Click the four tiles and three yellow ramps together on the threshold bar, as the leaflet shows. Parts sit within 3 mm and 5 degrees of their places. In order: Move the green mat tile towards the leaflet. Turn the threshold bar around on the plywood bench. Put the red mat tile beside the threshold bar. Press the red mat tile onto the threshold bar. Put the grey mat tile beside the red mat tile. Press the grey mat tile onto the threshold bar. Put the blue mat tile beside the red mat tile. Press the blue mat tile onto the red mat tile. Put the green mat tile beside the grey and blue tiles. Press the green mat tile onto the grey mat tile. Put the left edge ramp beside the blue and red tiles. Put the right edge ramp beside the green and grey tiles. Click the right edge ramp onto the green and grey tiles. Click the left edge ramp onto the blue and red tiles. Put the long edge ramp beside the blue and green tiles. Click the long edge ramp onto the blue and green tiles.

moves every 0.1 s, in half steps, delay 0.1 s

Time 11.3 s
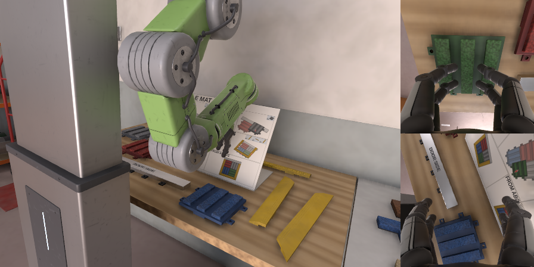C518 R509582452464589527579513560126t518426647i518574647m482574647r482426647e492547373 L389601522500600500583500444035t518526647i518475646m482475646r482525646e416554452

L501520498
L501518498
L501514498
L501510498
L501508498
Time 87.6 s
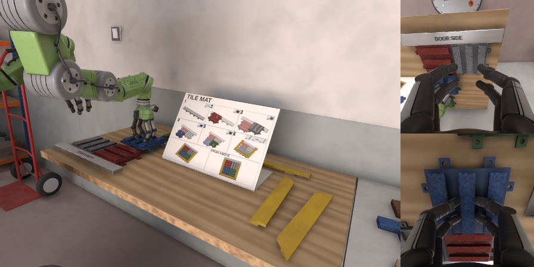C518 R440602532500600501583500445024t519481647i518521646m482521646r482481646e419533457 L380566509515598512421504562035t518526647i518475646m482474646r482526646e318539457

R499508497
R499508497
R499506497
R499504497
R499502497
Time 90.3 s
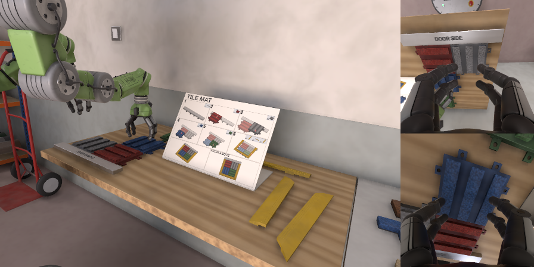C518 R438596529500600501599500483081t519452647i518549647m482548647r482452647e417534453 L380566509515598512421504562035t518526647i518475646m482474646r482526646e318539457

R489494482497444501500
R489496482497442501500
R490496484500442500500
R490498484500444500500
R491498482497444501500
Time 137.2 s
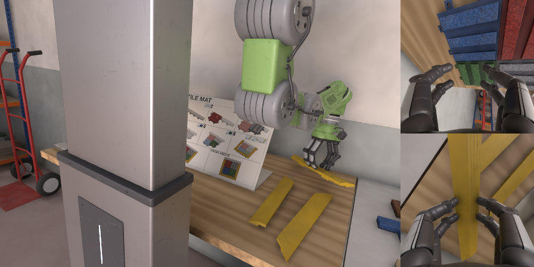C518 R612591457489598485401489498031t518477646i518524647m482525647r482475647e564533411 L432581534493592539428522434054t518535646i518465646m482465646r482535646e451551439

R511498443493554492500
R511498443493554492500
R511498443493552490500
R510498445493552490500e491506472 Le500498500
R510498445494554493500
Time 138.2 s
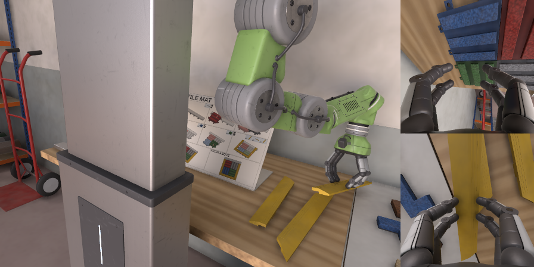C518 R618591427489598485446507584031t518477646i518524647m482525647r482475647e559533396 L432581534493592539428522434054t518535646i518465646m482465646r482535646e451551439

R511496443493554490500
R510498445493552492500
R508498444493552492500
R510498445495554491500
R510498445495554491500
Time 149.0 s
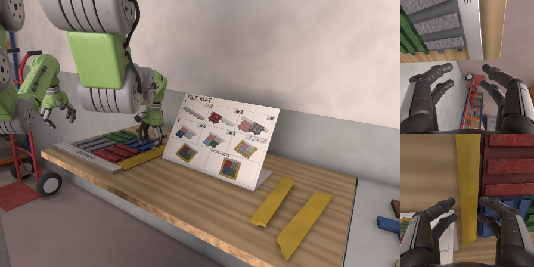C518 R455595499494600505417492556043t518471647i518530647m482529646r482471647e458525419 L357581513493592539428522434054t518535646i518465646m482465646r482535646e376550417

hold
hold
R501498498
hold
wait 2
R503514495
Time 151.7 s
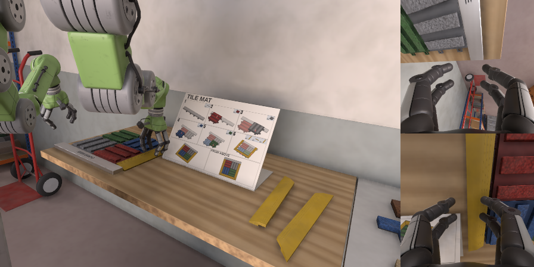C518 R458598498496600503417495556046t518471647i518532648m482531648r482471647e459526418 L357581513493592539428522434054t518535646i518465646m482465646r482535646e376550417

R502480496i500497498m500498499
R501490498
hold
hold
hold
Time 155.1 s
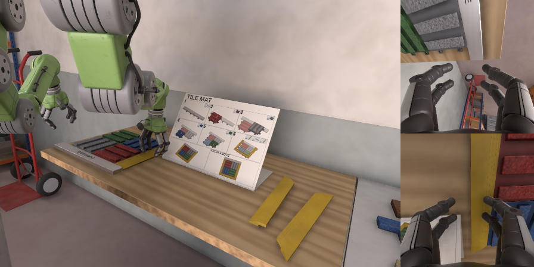C518 R458599497496600503418494556050t518471647i518537649m482536649r482471647e459526418 L357581513493592539428522434054t518535646i518465646m482465646r482535646e375550417

R502468496i500491498m500492498
R502480496
Ri500497499
R501496498m500499499
hold
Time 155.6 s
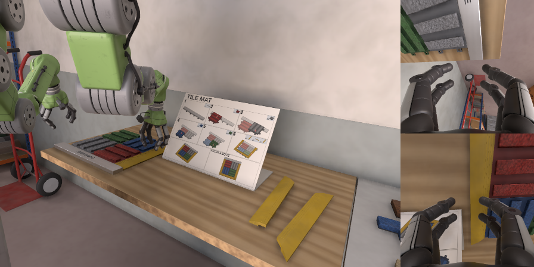C518 R458595497496600503418495556043t518471647i518529647m482529647r482471647e459525418 L357581513493592539428522434054t518535646i518465646m482465646r482535646e375550417

hold
hold
B500497502
B501489508
B502477516
B504465524
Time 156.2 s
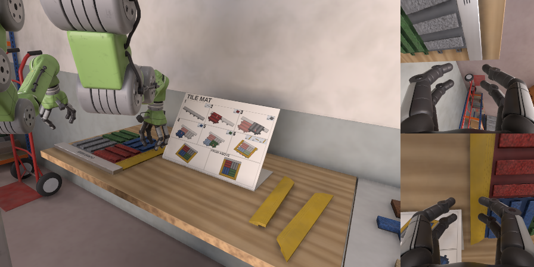C518 R458595497496600503416495554043t518471647i518529647m482529646r482471647e462525417 L357582510492592538430522432054t518535646i518465646m482465646r482535646e379550414

B505455531
B506446537
B507440542
B508436545
B508435546
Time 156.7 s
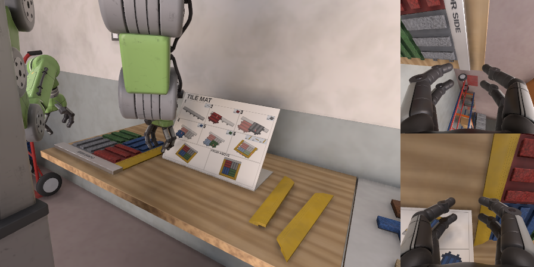C518 R466595490495600502410495544043t518471647i518529647m482529646r482471647e481525412 L364581491487592538438522424054t518535646i518465646m482465646r482535646e399550397

B508436545
B507439543
B507444539
B506452534
B504462527
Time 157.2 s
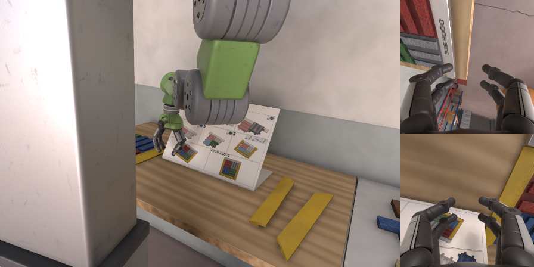C518 R476595484495600502404494529043t518471647i518529647m482529646r482471647e502524410 L376581469481592535451522416054t518535646i518465646m482465646r482535646e423550383

B502473519
B501485511
hold
R494500499
hold
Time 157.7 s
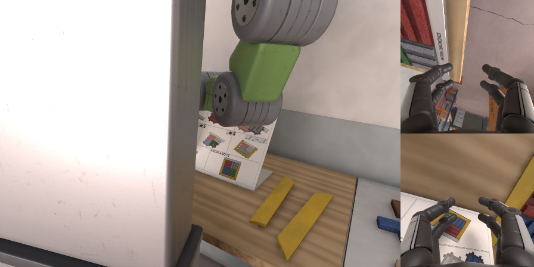C518 R479595483495600501403494524043t518471647i518529647m482529646r482471647e507524409 L379581462479592534455522413054t518535646i518465646m482465646r482535646e429550379

hold
hold
hold
hold
hold
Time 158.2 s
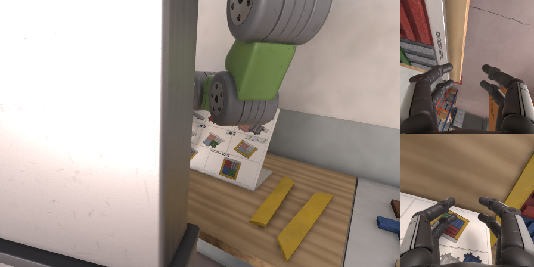C518 R479595483495600501403495524043t518471647i518529647m482529646r482471647e507524409 L379581462480592534455522413054t518535646i518465646m482465646r482535646e429550379

hold
R512490493503500499500t500495500i500505500m500505500r500495500 L514500504500506500500
R529482485507500499500t500494500i500506500m500506500r500494500 L532500513499512502500
R551470475513500500500t500495500 L553500525498522504500
R570458469518498500500 L571502533498530504500
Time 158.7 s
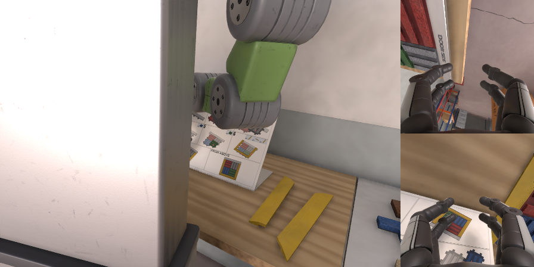C518 R484592481495600507403494524052t518466647i518534647m482534646r482466647e511527403 L385582466482592535448521417054t518535646i518465646m482465646r482535646e430550379

R587446461521498499500 L589506541498538504500
R596440459521498497500 L601508545500542504500
R602436461520498496500 L603506544500544504500
R603436464520498496500 L606506543501544503500
R606434466518500495500e533520445 L609508542501544503500e500500509
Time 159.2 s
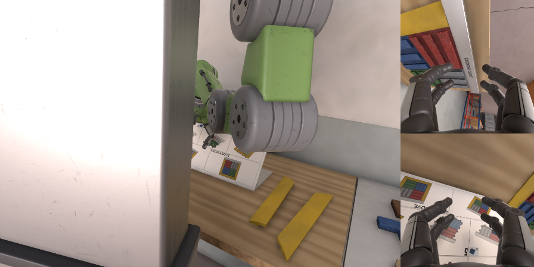C518 R509576471497596527403491521054t518465647i518535647m482535646r482465647e523532380 L411584477491592539420517442054t518535646i518465646m482465646r482535646e430551381

R607434470514500493500 L609508536503544504500
R608432477509498491500 L610506529502544505500
R607432484505498489500 L612504526503544504500
R606432486503500488500 L614506520503544504500
R606430486504500486500 L615506514503544504500
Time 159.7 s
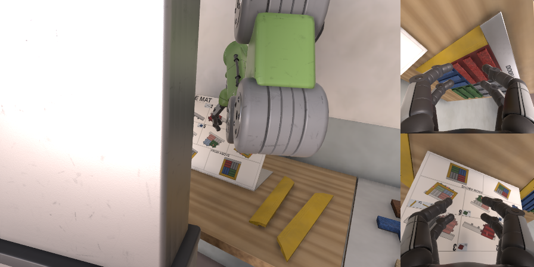C518 R535560466502594535402495519054t518465647i518535647m482535646r482465647e529531374 L438586485502591541404513475054t518535646i518465646m482465646r482535646e432551386

R606430481505500485500 L615504505505542503500
R605430478508502484500e512486503 L617502495505542503500e514512513
R604432476510502483500 L616502483504540502500
R602432475511502481500 L616502475503536499500
R593438475511502481500 L613500460501534498500
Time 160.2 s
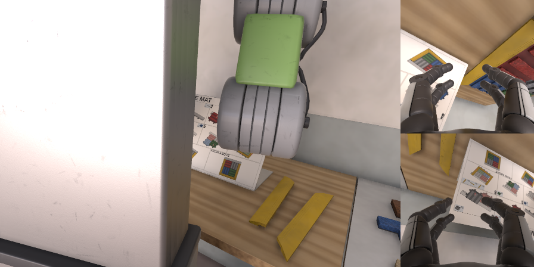C518 R566539461516589543402508520054t518465647i518535647m482535646r482465647e534528375 L473587483515590541402510515054t518535646i518465646m482465646r482535646e436553389

R582446476510500483500 L611500446501532498500
R567456480509500486500 L607500437499528497500
R552462482507502490500 L604500434497526496500
R536474488506502492500 L605502432495524496500
R521484492 L605504432495522496500
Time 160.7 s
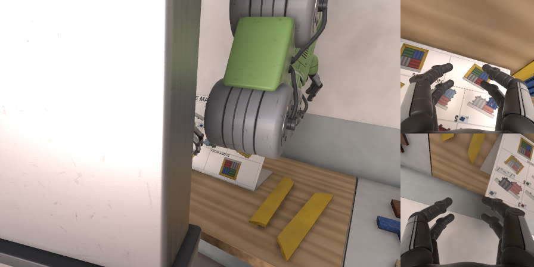C518 R582529456525584549404517521054t518465647i518535647m482535646r482465647e539527375 L500588469525590535408511538054t518535646i518465646m482465646r482535646e439553387

R509492495502500496500 L605506432495520496500
L607508431495518496500
R499498497 L607508431493516497500
L605508430493514497500
L605510432491512496500
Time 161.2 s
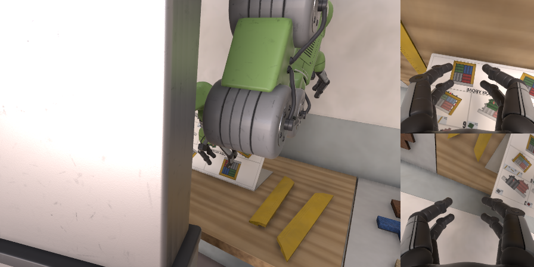C518 R585527456527583549404519521054t518465647i518535647m482535646r482465647e539527375 L529590450532591527416514552054t518535646i518465646m482465646r482535646e449551389

L605512432491510496500
L598512437490506498500
L586512443490504498500
L570510453492504498500
L555508462494504499500
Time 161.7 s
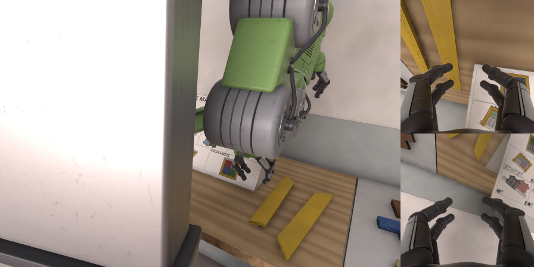C518 R585527456527583549404519521054t518465647i518535647m482535646r482465647e539527375 L555594433534592517420519556054t518535646i518465646m482465646r482535646e464547391

L539506474495502497500
L524502482
L511500492
hold
L498500499498500499500
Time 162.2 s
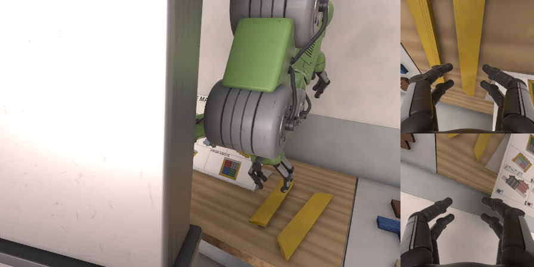C518 R585527456527583549404519521054t518465647i518535647m482535646r482465647e539527375 L563595427535593514421521557054t518535646i518465646m482465646r482535646e469545391

L496500498
hold
hold
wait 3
R494498499 L496498500
hold
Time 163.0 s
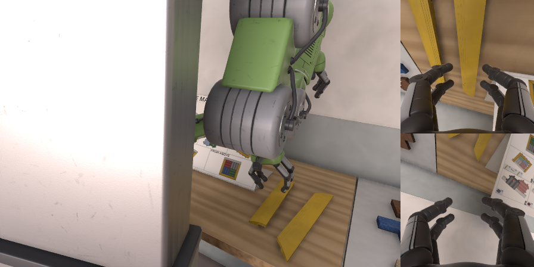C518 R584527456527583549404519521054t518465647i518535647m482535646r482465647e539527375 L563595427535593513421522557054t518535646i518465646m482465646r482535646e469545391

hold
hold
L502502501496500505500
L504504502489502508500
R498498499 L506508505485502513500
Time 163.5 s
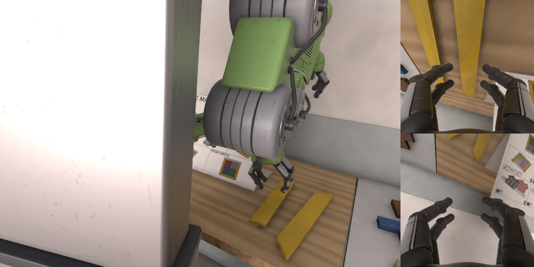C518 R584527456527583549404519521054t518465647i518535647m482535646r482465647e539527375 L563596428533594510420522556054t518535646i518465646m482465646r482535646e471544393

L506514505481502518500
L508516506479504517500
L508518506479504517500
L505520503482502514500
L504520502489500508500
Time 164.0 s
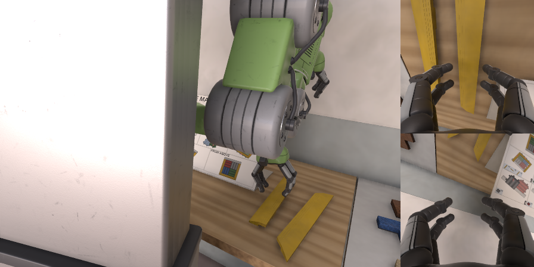C518 R585527456527583549404519521054t518465647i518535647m482535646r482465647e539527375 L565601429518598492419519555054t518535646i518465646m482465646r482535646e484534401

L500520500494500504500
L498518499
L496516498
L496514498
L496512498
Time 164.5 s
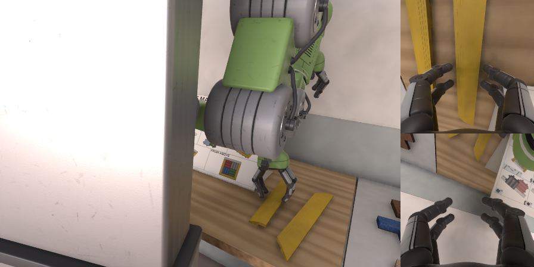C518 R584527456527583549404519521054t518465647i518535647m482535646r482465647e539527375 L565606429516598489418519554054t518535646i518465646m482465646r482535646e486534403

L498508499
hold
hold
Lt500498500i500503500m500503500r500498500
Lt500492500i500508500m500508500r500492500
Lt500489500i500512500m500512500r500488500
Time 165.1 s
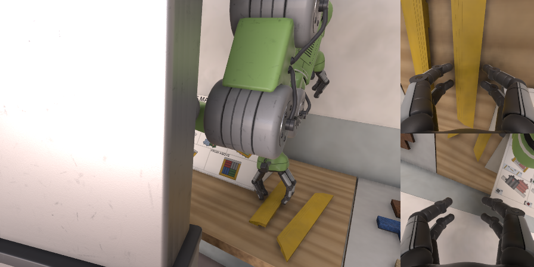C518 R584527456527583549404519521054t518465647i518535647m482535646r482465647e539527375 L565607429516598490418519554050t518533646i518467646m482467646r482533646e486534403

Lt500489500i500512500m500512500r500489500
Lt501500500i500503500m500503500r500498500
Lt500493498i500511497m500511497r500490497
Lt500493498i500512497m500512497r500488497
L496502498t500491498i500512497m500512497r500488497
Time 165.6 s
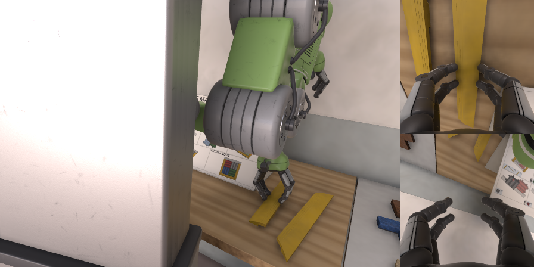C518 R584527456527583549404519521054t518465647i518535647m482535646r482465647e539527375 L566607429516598490418519554031t518523646i518476646m482476647r482526646e486534403

L496500498i500513496m500513496r500486496
L496498498t500492498i500515496m500515496r500485496
Lt500491497i500516495m500516495r500483495
L496496498t500490497i500517494m500517494r500482495
L496494498t500489497i500518494m500519494r500480494
L498490499t500488496i500520493m500520493r500479493
L498486499
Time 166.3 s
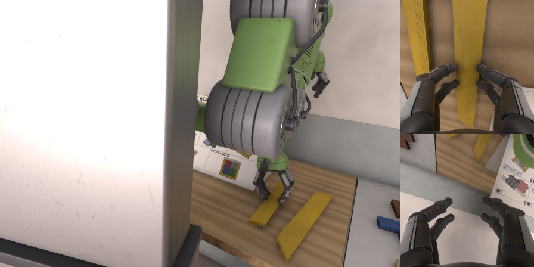C518 R584527456527583549404519521054t518465647i518535647m482535646r482465647e539527375 L565607429516598489418519554031t518523646i518476647m482476647r482526647e486534403

L498476499
L498468499
L498458499
L496456498
L498458499
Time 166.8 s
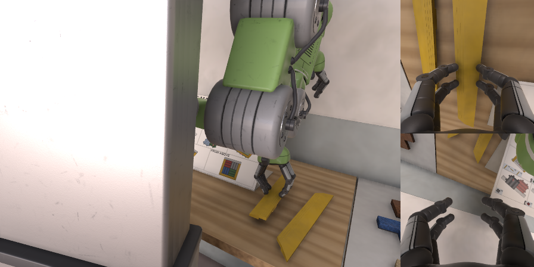C518 R584527456527583549404519521054t518465647i518535647m482535646r482465647e539527375 L565598429516598490418519554031t518523646i518476647m482476647r482526647e485532402

L498462499
L499472497
L499482497
hold
L498494499
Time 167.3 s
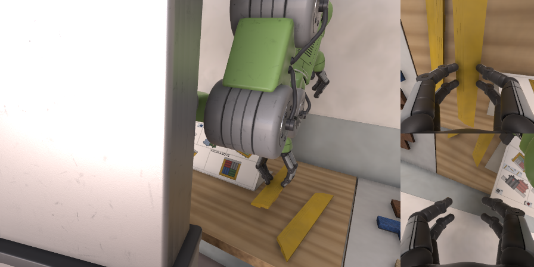C518 R584527456527583549404519521054t518465647i518535647m482535646r482465647e539527375 L566592429516598490418519554031t518523646i518476647m482476647r482526647e485530402

hold
hold
hold
L484496492503504499500
L469496486503510499500
